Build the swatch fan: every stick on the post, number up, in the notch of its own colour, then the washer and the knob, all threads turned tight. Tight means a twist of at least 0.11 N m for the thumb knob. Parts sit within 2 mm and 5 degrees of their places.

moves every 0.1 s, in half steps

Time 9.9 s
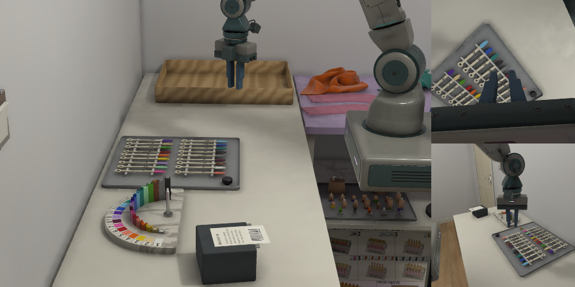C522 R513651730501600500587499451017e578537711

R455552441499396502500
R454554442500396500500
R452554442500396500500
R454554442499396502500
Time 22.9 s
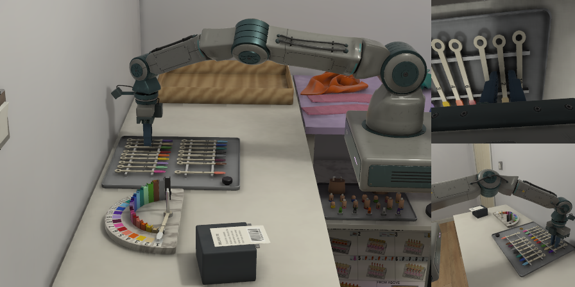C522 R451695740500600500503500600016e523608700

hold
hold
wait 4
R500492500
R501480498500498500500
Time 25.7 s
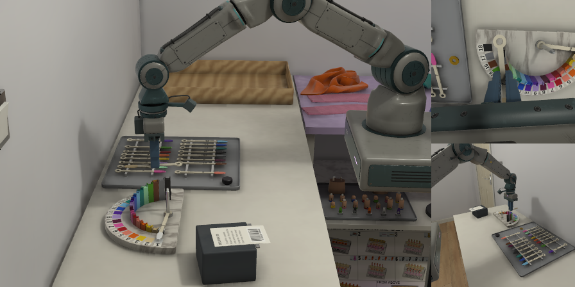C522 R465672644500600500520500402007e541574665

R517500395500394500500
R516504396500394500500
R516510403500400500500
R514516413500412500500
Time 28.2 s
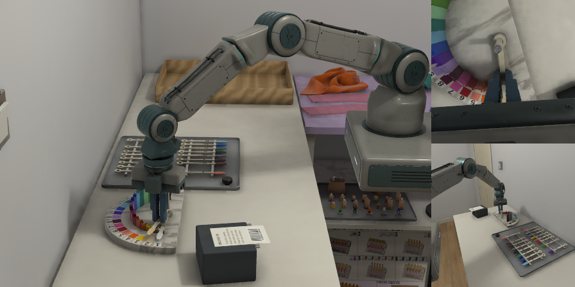C522 R470691612500600500596500472007e536593654

hold
R499502502
hold
hold
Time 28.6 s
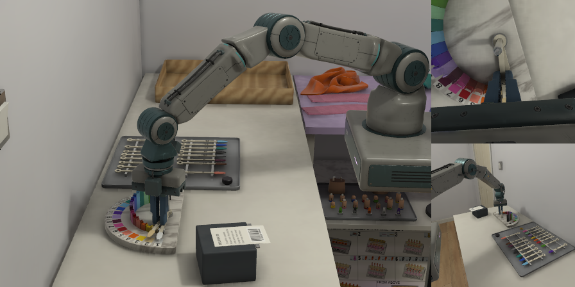C522 R470692613500600500596500472007e536593654

hold
R500500500500500500510
R500500500500500500509
hold
hold
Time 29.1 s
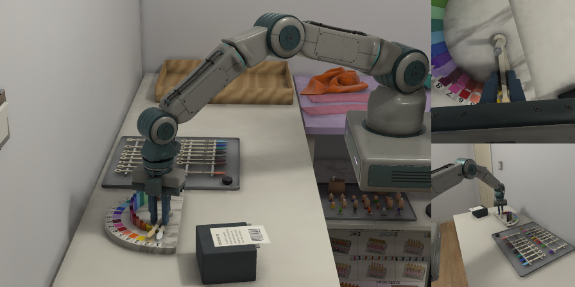C522 R470692613500600500596500472016e536593654

R500496500
R500490500
R500474500
R502448501
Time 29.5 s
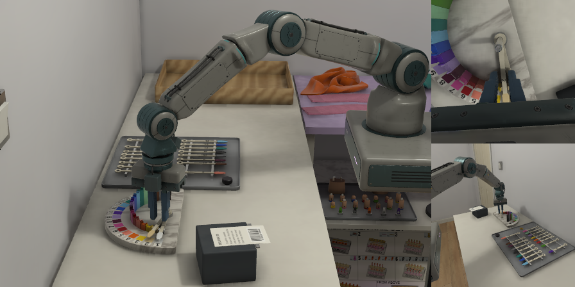C522 R470688613500600500596500472016e536592654

R501428503500498500500
R500422506500496500500
R496434520500490500500
R489458547500476500500
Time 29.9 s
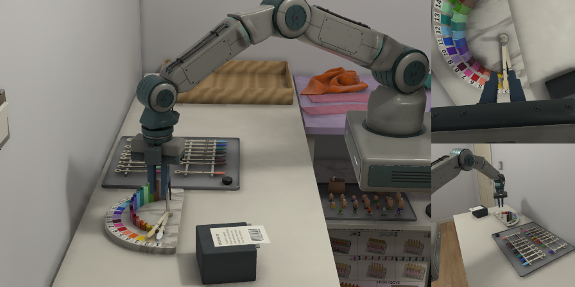C522 R469673616500600500598500478016e539583657

R483480578501460498500
R478494601501448498500e488476560
R475500613500440500500
R476502618500438500500
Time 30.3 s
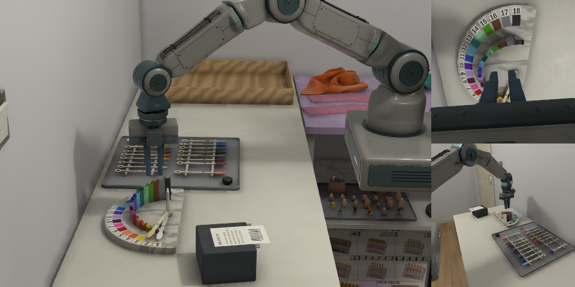C522 R465672638500600500598500518016e537577670

R475506619500438500500
R475514619500438500500
R476522618500438500500
R478528618501438498500
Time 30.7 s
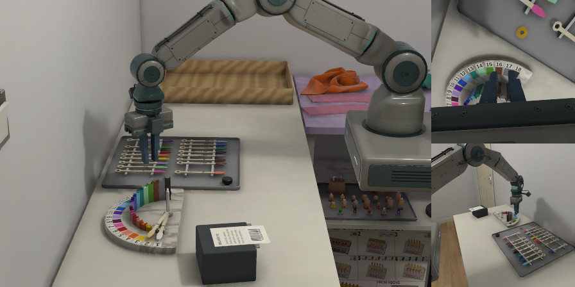C522 R460675664500600500580500560016e534577688

R476530618500438500500
R475530619500438500500
R475530619500438500500
R476532618500438500500
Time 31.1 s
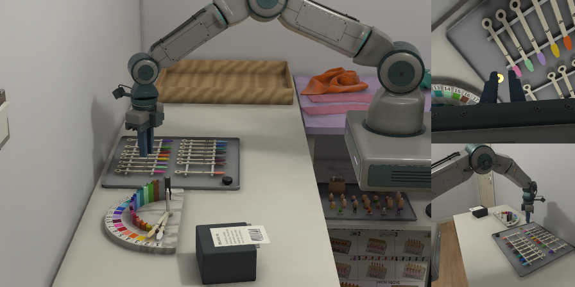C522 R454682689500600500544500590016e531583705

R477530614500440500500
R478528606500444500500
R482522588502454501500
R488514556501470503500
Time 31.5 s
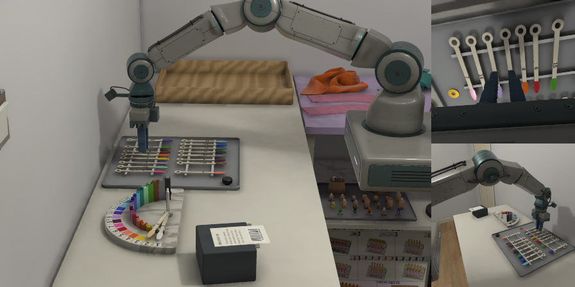C522 R451688710500600500508500600016e530592718

R494506526499484502500
hold
R499500502
hold
hold
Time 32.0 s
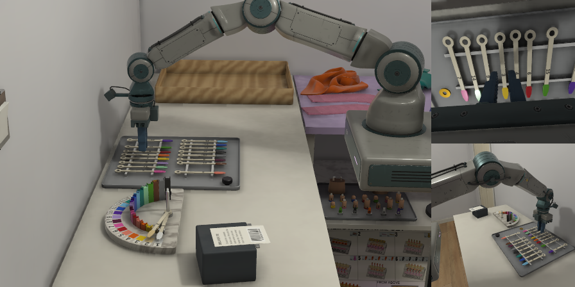C522 R450688712500600500503500600016e530594720

R500506500
R501514498
R501526498
R501534498
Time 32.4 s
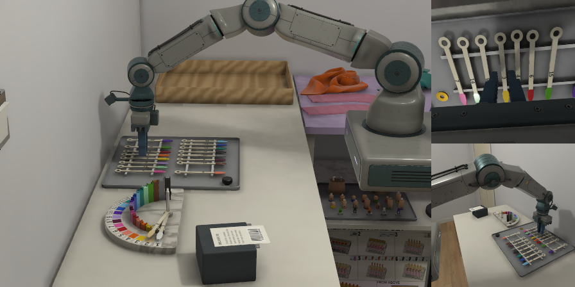C522 R450692712500600500503500600016e530595720

R500528500
R500518500
hold
R500502500
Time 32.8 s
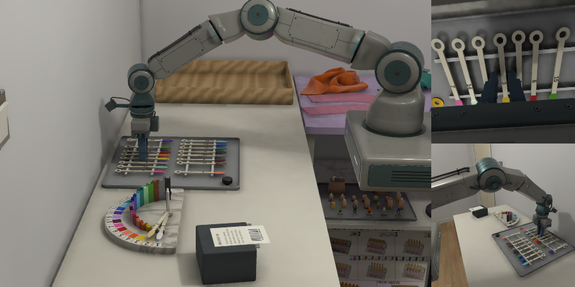C522 R450695712500600500503500600016e529598720

R500500500500500500484
hold
hold
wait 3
R500492500
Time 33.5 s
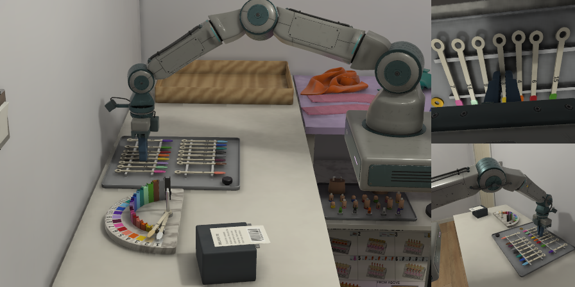C522 R450696712500600500503500600007e529598720

R501480498
R502454490500506500500
R505432476500514500500
R511416442500532500500
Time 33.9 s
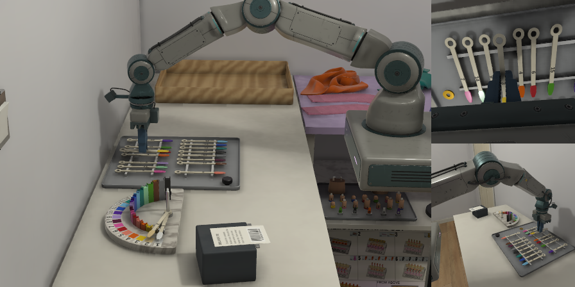C522 R451686710499600500508500600007e531592718

R518416408501552498500
R522434384501566498500
R524458374500574500500
R524480372500576500500
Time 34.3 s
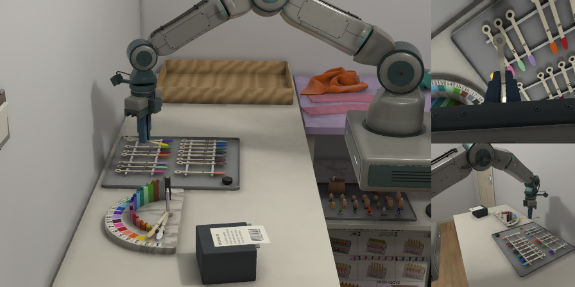C522 R455672686500600500552500585007e533579704

R524494372500576500500
R523502369500574500500
R523500369500574500500
R524498372500576500500
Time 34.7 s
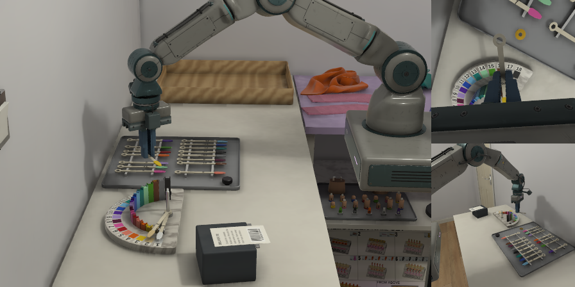C522 R459672658500600501590500544007e534577686

R524500372500576500500
R524502372499576502500
R524502372499576502500
R523508380500570500500
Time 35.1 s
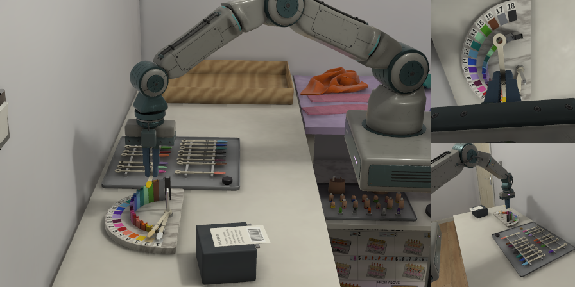C522 R464672630500600500599500489007e537579667

R519518395498560499500
R513518430497542501500
R509512463499524502500
R503506486500510500500
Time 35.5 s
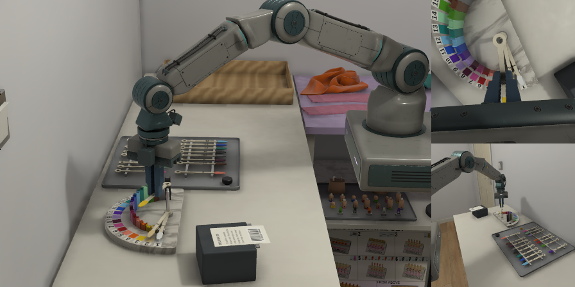C522 R467675614500600500590500457007e538585655

hold
hold
hold
R500508500
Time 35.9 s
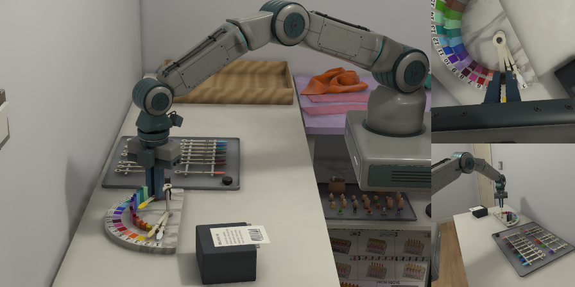C522 R467675613500600500590500456007e538586655

R498516499
R498518499
R500514500
R500508500
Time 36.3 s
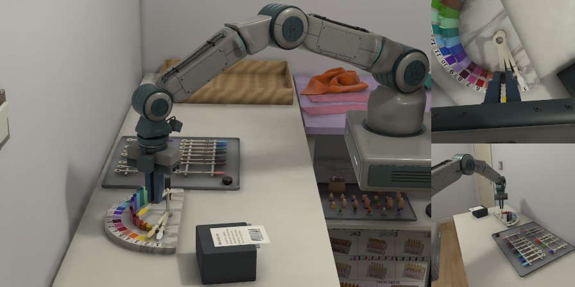C522 R467679613500600500590500456007e538588655

hold
R499500502
hold
R502502501
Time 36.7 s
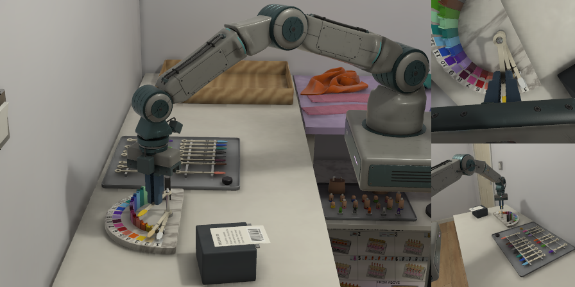C522 R467679613500600500590500456007e537588655

R500520500
R500538500
R500550500
R502546501
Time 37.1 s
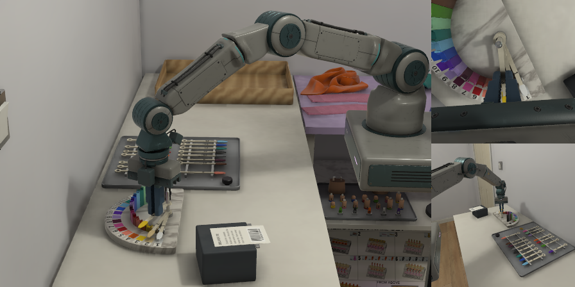C522 R467688613500600500590500456007e536592654

R500532500
R500518500
hold
hold
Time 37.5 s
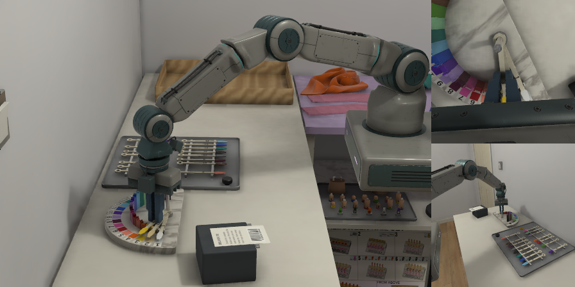C522 R467691613500600500590500456007e536595654

R502502501500502500510
R502502501500502500508
R500502500500500500500
hold
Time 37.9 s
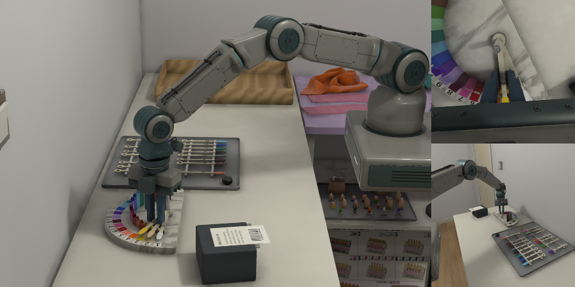C522 R467691613500600500590500456015e536595654

R499498502
R500492500
R500480500
R500456500
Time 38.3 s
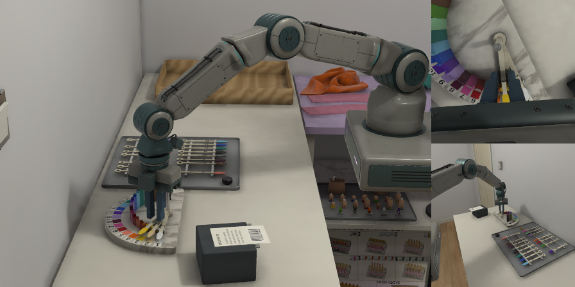C522 R467688613500600500590500456015e536593654

R499432502
R500424504500498500500
R499432513500492500500
R492454542501478498500
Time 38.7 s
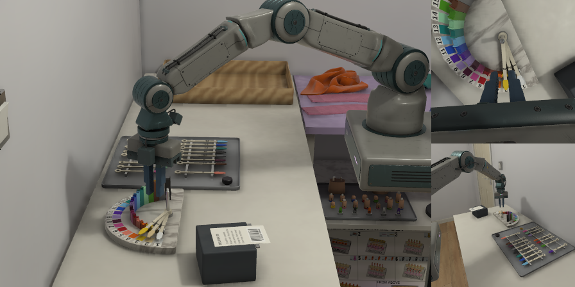C522 R467673615500600500592500460015e538585656

R487478575501462498500
R482492603500446500500
R480496617500436500500e490470572
R480500624500432500500
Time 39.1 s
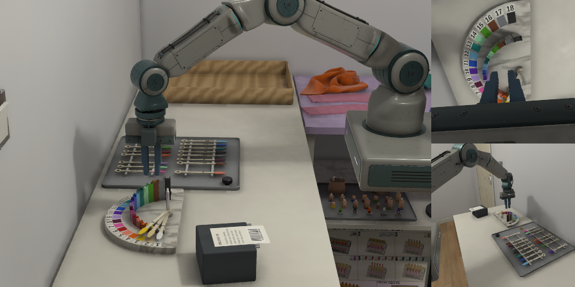C522 R463672638500600500600500501015e537578669

R479506625500432500500
R479512625500432500500
R479520625501432498500
R479526625501432498500
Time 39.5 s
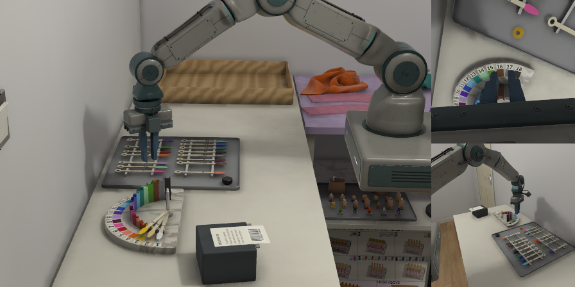C522 R459675665500600500587500550015e534577687

R479530625500432500500
R479530625500430500500
R479532625500430500500
R477530625500432500500
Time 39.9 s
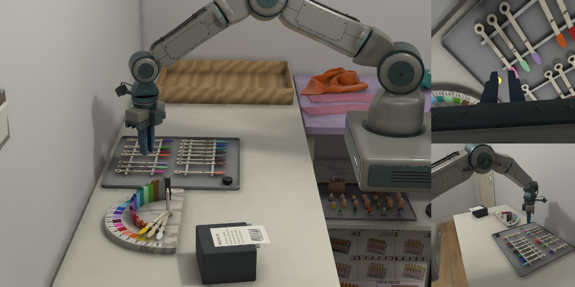C522 R455682692500600500550500586015e532582706

R478530623500434500500
R481528615500438500500
R484526602500444500500
R489516569501460503500
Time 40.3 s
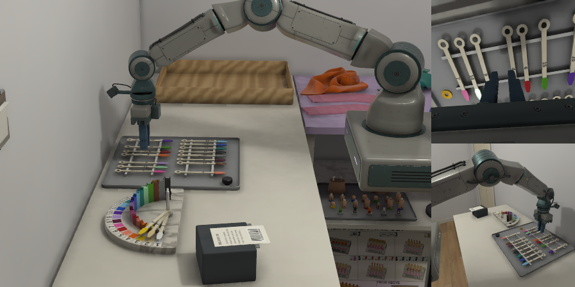C522 R451687716501600500509500600015e531592720

R494508536501480503500
R497502512500492500500
hold
R500500500
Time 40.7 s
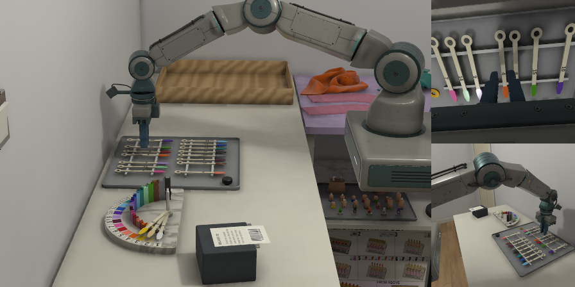C522 R451688719500600500503500600015e531594723

hold
R500500500
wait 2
R501500498
hold
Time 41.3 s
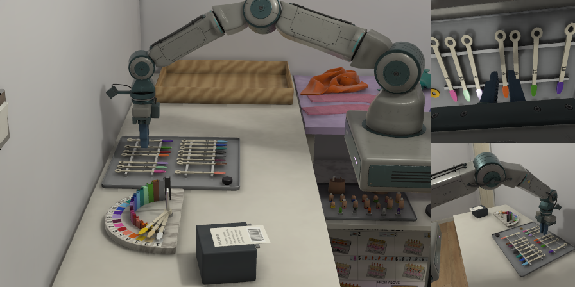C522 R451688718500600500503500600015e531594723

hold
R500500500
hold
R500504500
R500508500
R500518500
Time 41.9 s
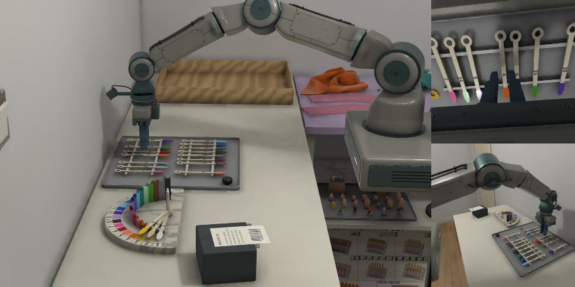C522 R451689718500600500503500600015e531595723

R499530502
R499534502
R498524499
R498512499
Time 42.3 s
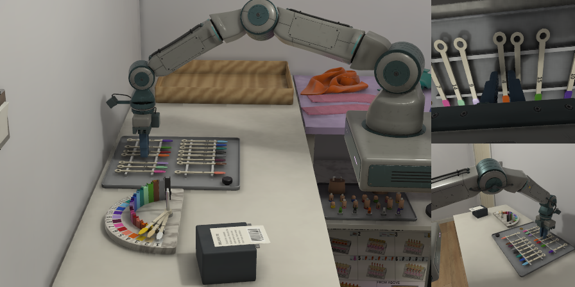C522 R450695718500600500503500600015e530599723

R500504500
hold
hold
R500498500500500500485
hold
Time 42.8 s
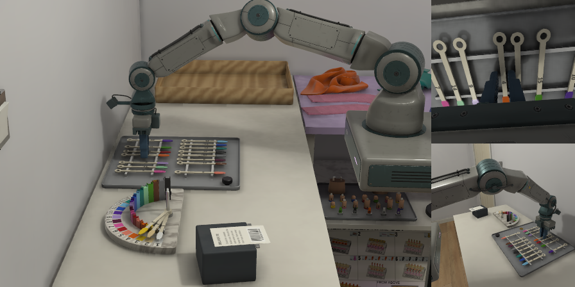C522 R450696719500600500503500600007e530599723

hold
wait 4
R500492500
R501482498
R502456490500506500500
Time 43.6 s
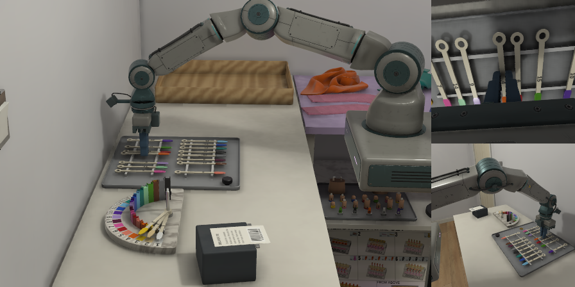C522 R450694719500600500503500600007e530598723

R503432477500514500500
R509416445500532500500
R515416415500550500500
R515434394500562500500
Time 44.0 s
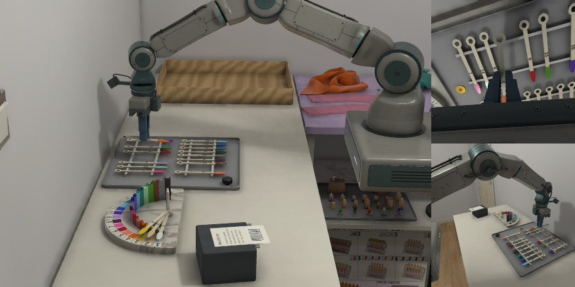C522 R452677707500600500526500596007e533585717

R517458384500568500500
R519482380501572498500
R519494380501572498500
R519500380500572500500
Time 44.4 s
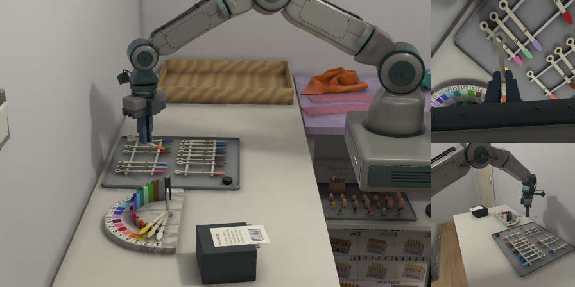C522 R456672682500600500571500570007e534578700

R519500380500572500500
R519500380500572500500
R517500379499572502500
R519500380499572502500
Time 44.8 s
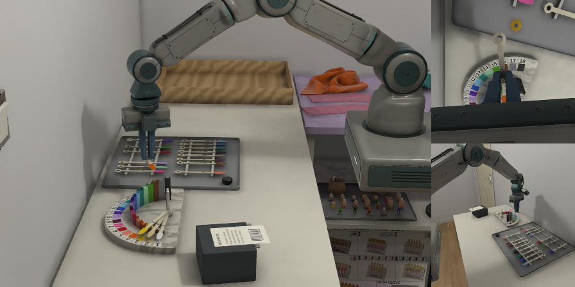C522 R459672655500600500597500523007e534577683

R519498380500572500500
R519500380500572500500
R518504382500570500500
R517510390499566502500
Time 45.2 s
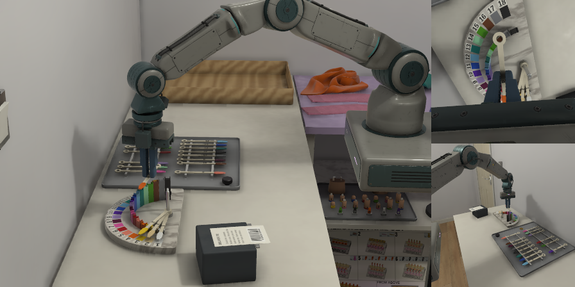C522 R463672629500600500596500470007e536582665

R515516405499558502500
R509516435498540499500
R505514465498522499500
R502508490500510500500
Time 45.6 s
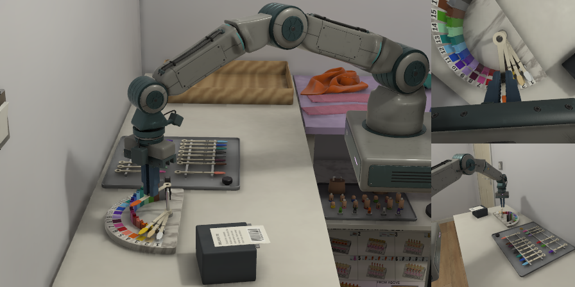C522 R465675614500600500582500442007e538588655

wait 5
R500498500
hold
R500498500
hold
hold
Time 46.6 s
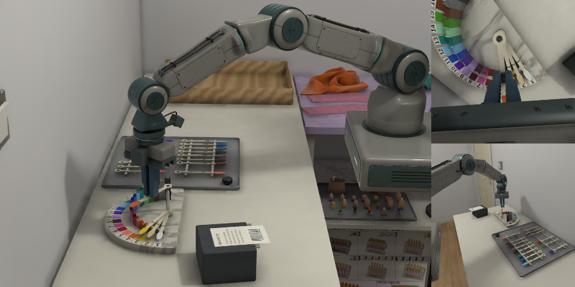C522 R465675614500600500581500441007e538588655

R500508500
R498516499
R498520499
R500516500
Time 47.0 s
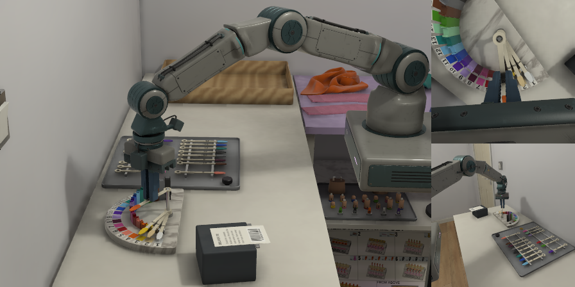C522 R465678614500600500581500441007e537590654

R502508501
hold
R500500500
hold
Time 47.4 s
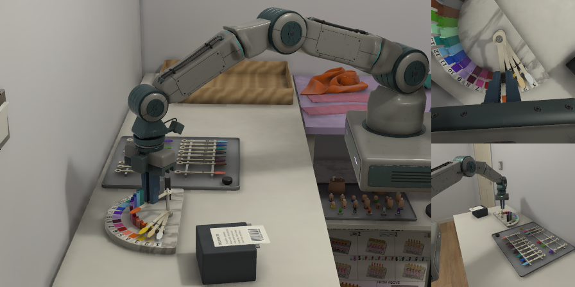C522 R465679614500600500581500441007e537590654

R499504502
R499518502
R500536500
R500546500
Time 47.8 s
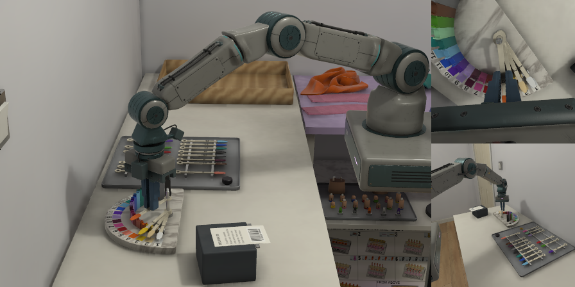C522 R465685614500600500581500441007e536593654

R500544500
R500530500
R500516500
R500506500
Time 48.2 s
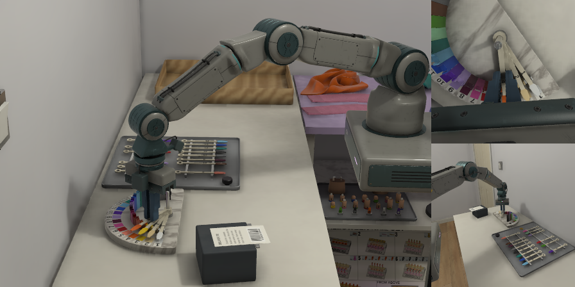C522 R465690614500600500581500441007e535597653

hold
hold
R500502500500500500510
hold
hold
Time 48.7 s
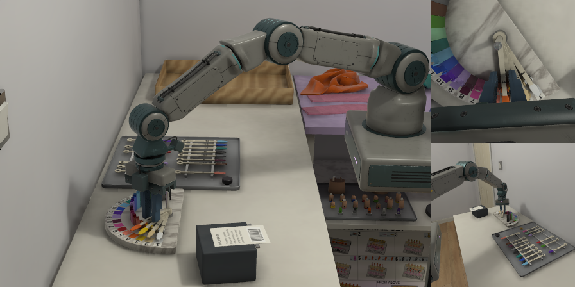C522 R465690614500600500581500441017e535597654

hold
R502496501
R502488501
R500468500
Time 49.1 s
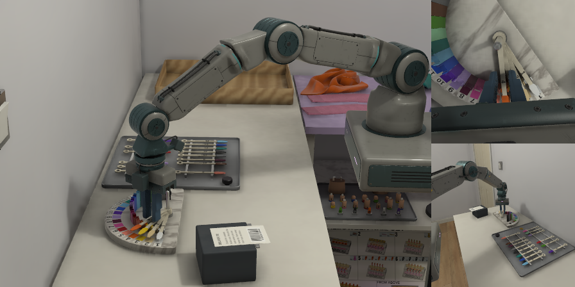C522 R465689614500600500581500441017e535596654

R500444500
R502428505500496500500
R503428514500490500500
R509444536501472498500
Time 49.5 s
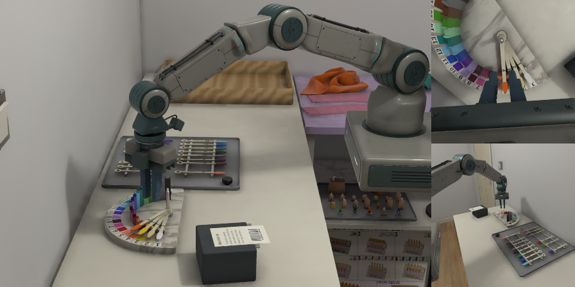C522 R465676615500600500583500444017e538587656

R518468568501444498500
R526488595500422500500
R530496612500412500500
R531500614501406498500
